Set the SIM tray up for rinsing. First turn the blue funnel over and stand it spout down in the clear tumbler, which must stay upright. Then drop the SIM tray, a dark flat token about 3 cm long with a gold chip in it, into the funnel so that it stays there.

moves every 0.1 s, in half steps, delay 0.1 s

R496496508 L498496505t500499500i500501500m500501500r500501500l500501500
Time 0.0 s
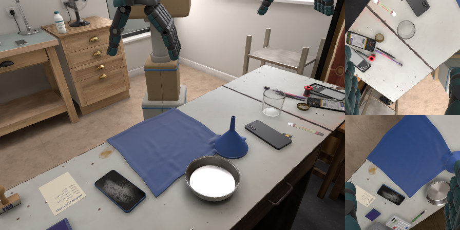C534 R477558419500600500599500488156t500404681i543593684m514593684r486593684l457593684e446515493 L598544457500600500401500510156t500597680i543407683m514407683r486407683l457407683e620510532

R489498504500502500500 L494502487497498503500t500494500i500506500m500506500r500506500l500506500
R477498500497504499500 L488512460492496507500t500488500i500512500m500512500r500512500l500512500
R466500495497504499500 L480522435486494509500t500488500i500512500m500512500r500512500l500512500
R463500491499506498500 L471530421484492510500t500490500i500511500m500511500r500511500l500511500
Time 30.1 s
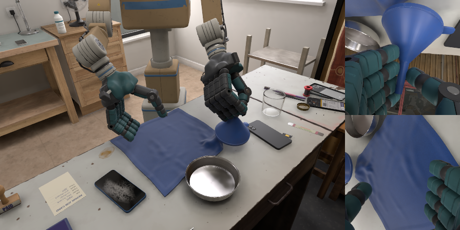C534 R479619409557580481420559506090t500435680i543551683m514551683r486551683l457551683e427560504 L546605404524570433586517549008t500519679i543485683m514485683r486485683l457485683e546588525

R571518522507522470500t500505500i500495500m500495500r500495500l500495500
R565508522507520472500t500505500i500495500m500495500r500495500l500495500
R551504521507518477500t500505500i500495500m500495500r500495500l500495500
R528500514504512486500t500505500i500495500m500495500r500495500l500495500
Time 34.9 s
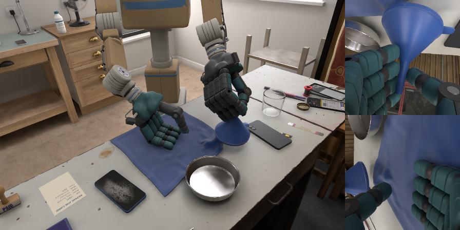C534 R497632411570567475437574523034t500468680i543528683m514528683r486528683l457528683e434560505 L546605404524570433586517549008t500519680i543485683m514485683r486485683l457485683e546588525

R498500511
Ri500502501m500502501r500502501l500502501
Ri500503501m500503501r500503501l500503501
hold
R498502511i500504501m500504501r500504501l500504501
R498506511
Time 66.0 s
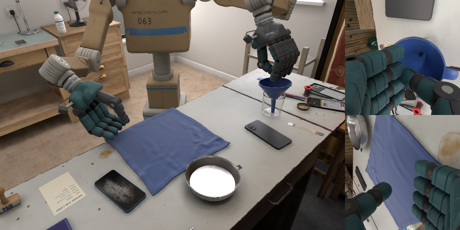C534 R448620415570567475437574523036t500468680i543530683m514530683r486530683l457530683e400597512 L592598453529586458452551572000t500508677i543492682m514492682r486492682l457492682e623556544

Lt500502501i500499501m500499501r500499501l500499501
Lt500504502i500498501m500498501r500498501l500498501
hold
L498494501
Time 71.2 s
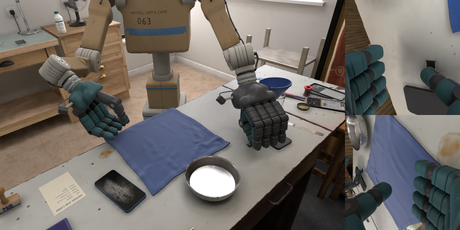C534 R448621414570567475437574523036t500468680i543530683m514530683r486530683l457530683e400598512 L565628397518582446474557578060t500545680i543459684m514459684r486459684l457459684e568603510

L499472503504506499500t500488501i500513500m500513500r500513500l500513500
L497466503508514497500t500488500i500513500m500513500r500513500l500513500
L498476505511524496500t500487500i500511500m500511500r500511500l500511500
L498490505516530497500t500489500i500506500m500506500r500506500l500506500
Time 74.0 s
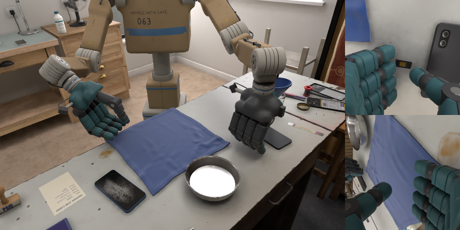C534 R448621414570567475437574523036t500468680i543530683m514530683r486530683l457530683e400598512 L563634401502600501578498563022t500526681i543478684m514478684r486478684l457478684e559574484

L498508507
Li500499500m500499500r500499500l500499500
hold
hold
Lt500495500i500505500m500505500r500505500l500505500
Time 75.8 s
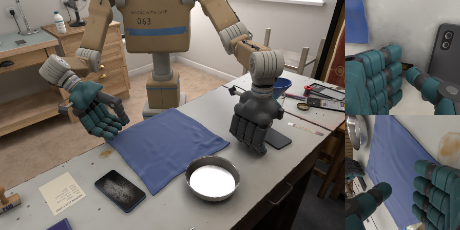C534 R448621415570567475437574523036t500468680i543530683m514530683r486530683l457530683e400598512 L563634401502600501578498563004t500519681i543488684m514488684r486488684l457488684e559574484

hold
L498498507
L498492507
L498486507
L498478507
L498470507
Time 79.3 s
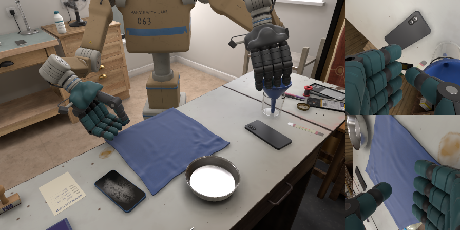C534 R448621415570567475437574523036t500468680i543530683m514530683r486530683l457530683e400598512 L584596438518590461509539592004t500519681i543488684m514488684r486488684l457488684e611574527

L547502575506482506500
L539502565506484506500
L530500551506490504500
L517498530503494503500
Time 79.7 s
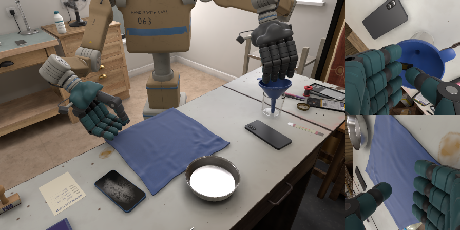C534 R448621415570567475437574523036t500468680i543530683m514530683r486530683l457530683e400597512 L592598450519592466498535594004t500519681i543488684m514488684r486488684l457488684e623553542

hold
hold
hold
Li500505498m500505498r500505498l500505498
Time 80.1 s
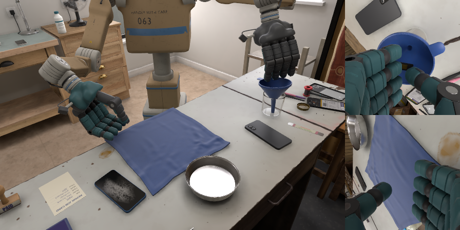C534 R448621414570567475437574523036t500468680i543530683m514530683r486530683l457530683e400597512 L593598452519592467496534594004t500519681i543488684m514488684r486488684l457488684e624550544

Lt500495497i500497499m500497499r500497499l500497499
L500494506t500512500i500487500m500485501r500487500l500487500
Lt500519500i500480500m500477501r500480500l500480500
Lt500523501i500475500m500482500r500475500l500475500
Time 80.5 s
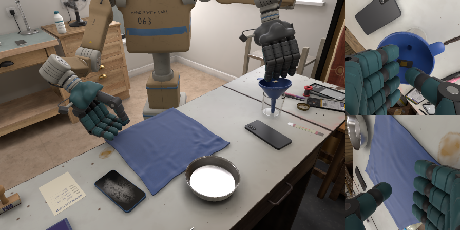C534 R448621415570567475437574523036t500468680i543530683m514530683r486530683l457530683e400597512 L593598452519593467496534594022t500524680i543477684m514477684r486477684l457477684e624550544

Lt500520500m500485499
Lm500489500
Li500495500m500495500r500495500l500495500
hold
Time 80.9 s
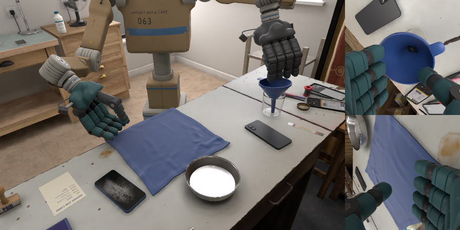C534 R448621414570567475437574523036t500468680i543530683m514530683r486530683l457530683e400597512 L593598452519593467496534594057t500542680i543460684m514460684r486460684l457460684e624550544

hold
hold
L499494504
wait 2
L499490504
L494470500493500498500
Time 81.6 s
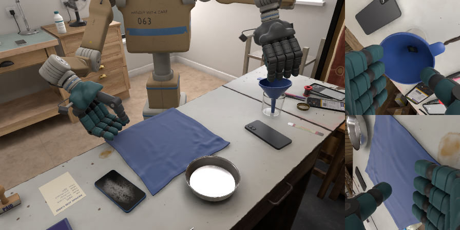C534 R448621414570567475437574523036t500468680i543530683m514530683r486530683l457530683e400597512 L593597452519592466496535594059t500544680i543459684m514459684r486459684l457459684e624550544

L485446494485500494500
L475430488478500491500
L463424479473500490500
L457432472474500492500
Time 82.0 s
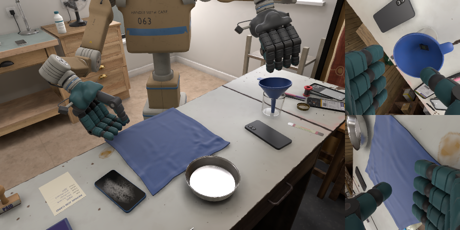C534 R448621415570567475437574523036t500468680i543530683m514530683r486530683l457530683e400597512 L587584448524585454498548588059t500544680i543459684m514459684r486459684l457459684e624545541

L459444472477500493500
L475468483485500494500
hold
L499496504
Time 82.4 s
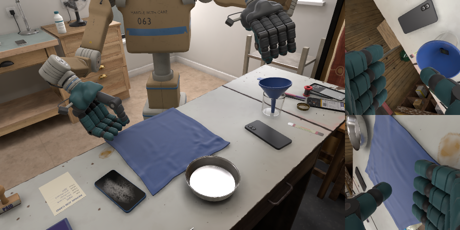C534 R448621414570567475437574523036t500468680i543530683m514530683r486530683l457530683e400597512 L582577443527579445500558582059t500544680i543459684m514459684r486459684l457459684e620555533

hold
hold
hold
L499496504
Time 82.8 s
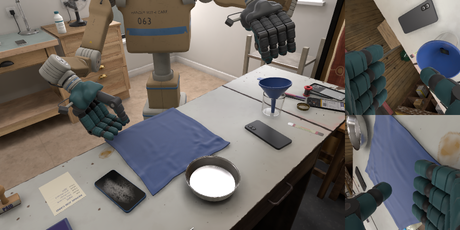C534 R448621415570567475437574523036t500468680i543530683m514530683r486530683l457530683e400598512 L582577444527579444500558582059t500544680i543459684m514459684r486459684l457459684e620556533

hold
hold
hold
hold
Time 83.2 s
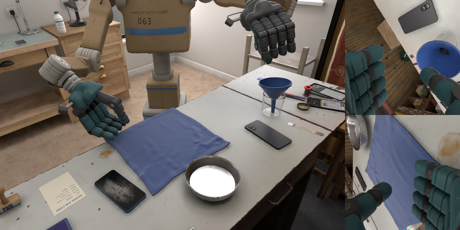C534 R448621414570567475437574523036t500468680i543530683m514530683r486530683l457530683e400597512 L582577444527579444500558582059t500544680i543459684m514459684r486459684l457459684e620556533

hold
hold
hold
hold
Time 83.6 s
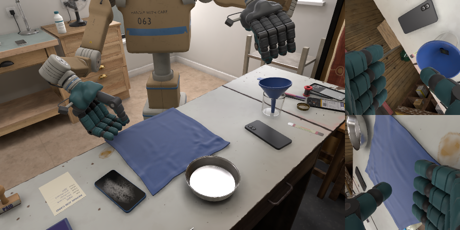C534 R448621414570567475437574523036t500468680i543530683m514530683r486530683l457530683e400597512 L582577444527579444500558582059t500544680i543459684m514459684r486459684l457459684e620556533

done
